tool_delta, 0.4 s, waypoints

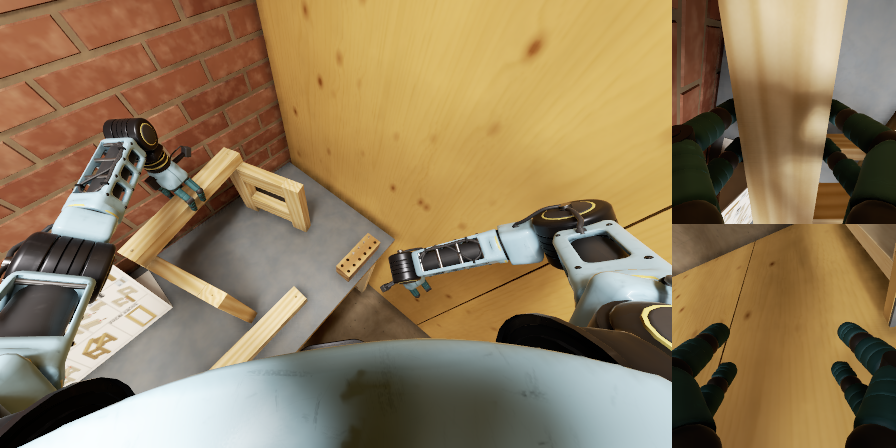R 248 740 240, 37 91 19, -46 0 89, 84, tips 19 -50 131, 19 50 131, -19 50 131, -19 -50 131. L -434 551 416, -1 100 0, 91 0 -42, 57, tips 19 36 131, 19 -38 131, -19 -37 131, -19 36 131. Base. Camera 1599, 0 86 51, 100 0 0

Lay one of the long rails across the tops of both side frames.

R500500500500500500501t500500500i500500500m500501500r500500500 L499500500500500500512t500508500i500492500m500492500r500508500 B500500500
